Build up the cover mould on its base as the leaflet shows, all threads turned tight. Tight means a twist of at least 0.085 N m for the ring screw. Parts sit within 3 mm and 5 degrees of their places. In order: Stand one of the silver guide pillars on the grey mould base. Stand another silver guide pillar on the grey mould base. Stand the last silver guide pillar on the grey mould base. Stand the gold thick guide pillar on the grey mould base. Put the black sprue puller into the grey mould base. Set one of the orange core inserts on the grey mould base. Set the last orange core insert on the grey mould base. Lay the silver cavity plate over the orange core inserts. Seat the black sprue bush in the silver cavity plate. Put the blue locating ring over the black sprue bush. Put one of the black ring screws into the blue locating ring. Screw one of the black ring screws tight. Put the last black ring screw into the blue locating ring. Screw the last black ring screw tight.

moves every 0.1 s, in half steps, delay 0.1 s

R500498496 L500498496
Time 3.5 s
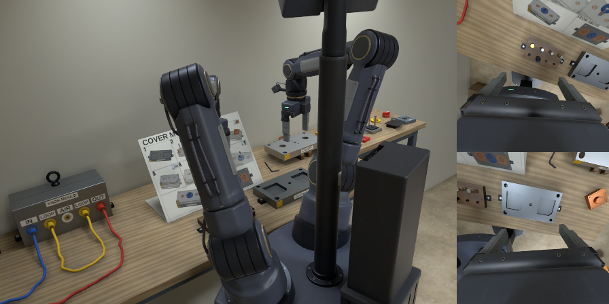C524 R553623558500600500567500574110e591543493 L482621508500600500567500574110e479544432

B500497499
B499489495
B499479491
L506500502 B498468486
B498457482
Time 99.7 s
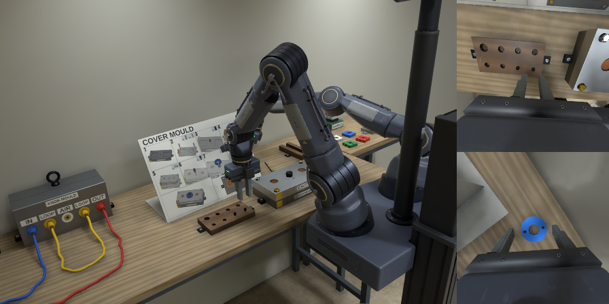C524 R508674632466594498495500600080e595605593 L504661523500600500584500554024e533545477

R503524500
R503512500
hold
hold
R503496497501502498460
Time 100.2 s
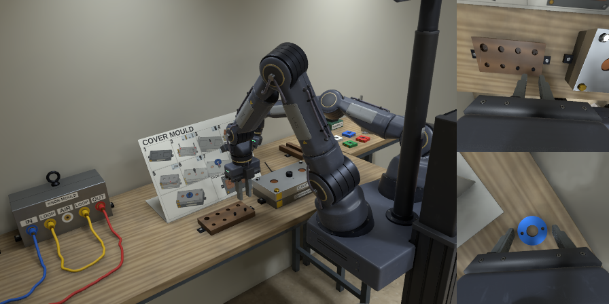C524 R508679632466594498495500600080e594609593 L504661523500600500584500554024e533545477

R503496497501502498460
R501498498500500500460
R503500500499500502460
R503500500500500500460
R504500498500500500490
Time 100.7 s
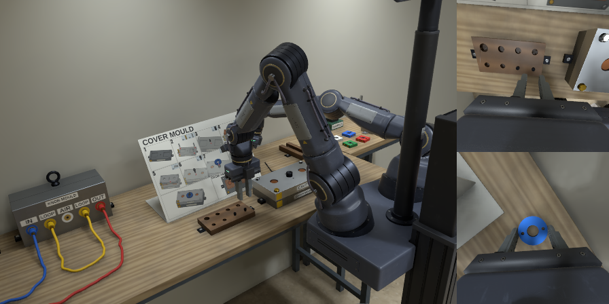C524 R508679632466594498495500600061e594609593 L504661523500600500584500554024e533545477

R504500498500500500490
R504500498500500500490
hold
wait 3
R505478494
R510458482500498500500
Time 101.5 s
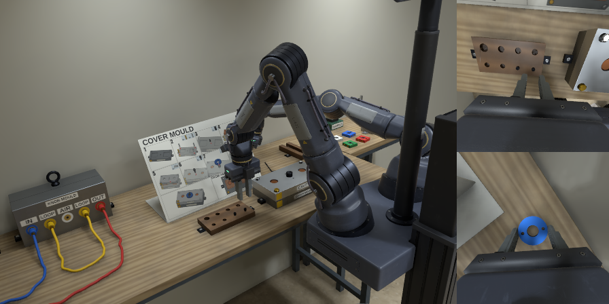C524 R508679632466594499495500600061e594609593 L504661523500600500584500554024e533545477

R522444459502494501500
R540450432500490500500
R551458415499486502500
R555466405497486500500e562418501
R555472402498486499500
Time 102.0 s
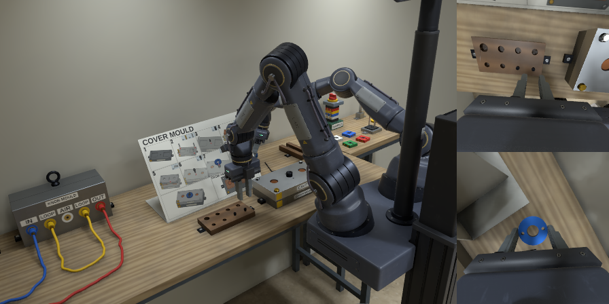C524 R516667618466594497488499599061e604589594 L504661523500600500584500554024e533545477

R556474400500484500500
R556474400500484500500
R557474402498486499500
R556474400498486499500
R555476402498484499500
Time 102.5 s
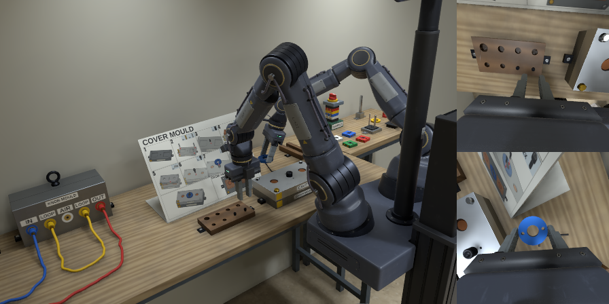C524 R530661593467594492476499597061e618571589 L504661523500600500584500554024e533545477

R556474400500484500500
R556476403500486500500
R555480405500486500500
R551486412498484499500
R537500435
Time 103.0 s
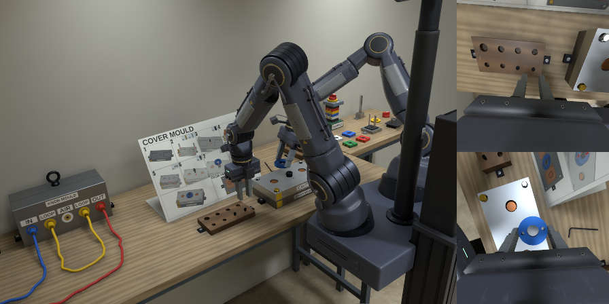C524 R544655568468594488463499593061e627559581 L504661523500600500584500554024e533545478

R524512460
R511514481
hold
hold
hold
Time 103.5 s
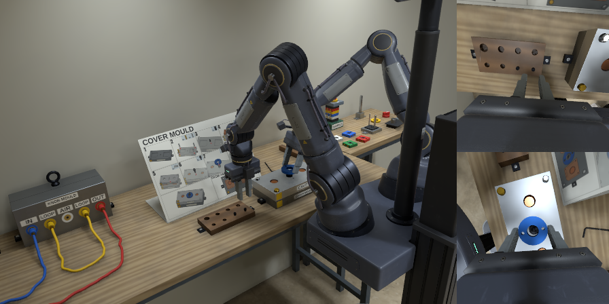C524 R548657560469594486460500592061e629556578 L504661523500600500584500554024e533545478

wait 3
R502502501502498501500
R503506503502496501500
R503512503
R503518500
R501522498
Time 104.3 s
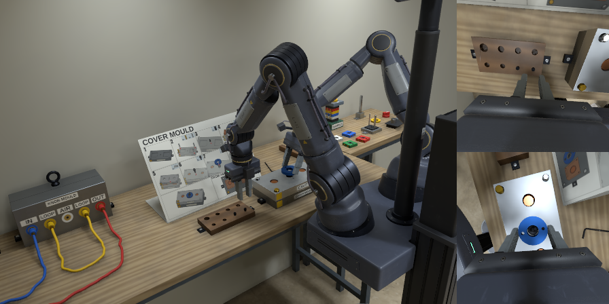C524 R548659561469594487459499591061e628557579 L504661523500600500584500554024e533545478

R504522498
R504514498
hold
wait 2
R503500500498500499516
hold
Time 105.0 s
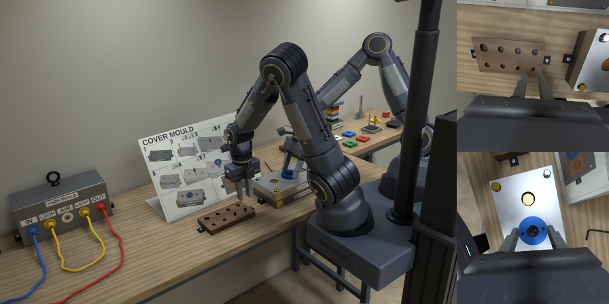C524 R547663561469594487459499591061e626558579 L504661523500600500584500554024e533545478

hold
hold
hold
hold
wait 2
R504472498 L500512503
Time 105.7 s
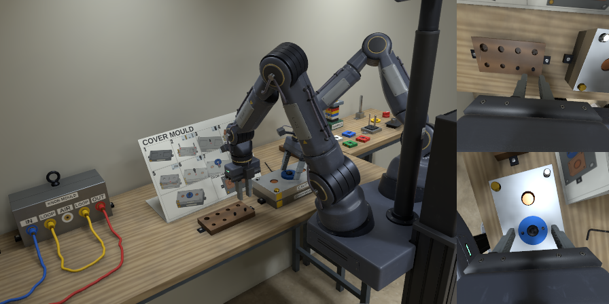C524 R548663561469594486459500591077e626558580 L504661523500600500584500554024e533545478

R512450502500504500500 L500528506
R535448514503520497500 L499542507
R566464525504540493500 L500550506
R589478531505560485500 L500544503
R599486535501572483500 L502530501
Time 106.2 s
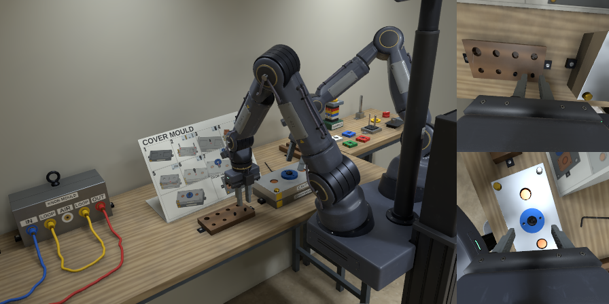C524 R554654564470595492472500596077e635552574 L504669524500600500584500554024e529547485

R609488538500580479500
R615490538497580479500 L501502498
R618490537494580479500 L501498498
R621490537491582482500
R618490535489580482500
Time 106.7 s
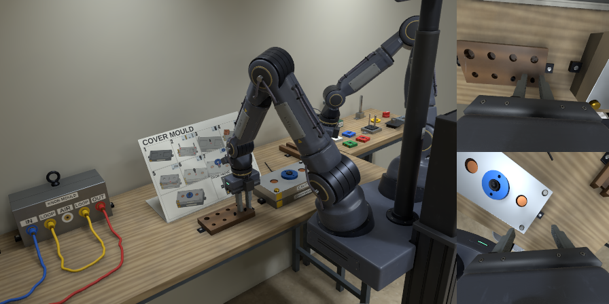C524 R581651573486599505538500592077e650544562 L504673524500600500584500554024e526549488

R610492531487576484500
R584494522490558487500
R556496514494540492500
R528496508497518497500
R512498502498506499500
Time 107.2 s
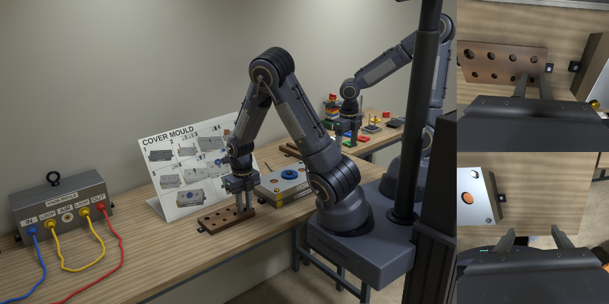C524 R605650580499600501582500557077e663543556 L504673524500600500584500554024e526549488

hold
hold
hold
hold
L501500498500498500476
hold
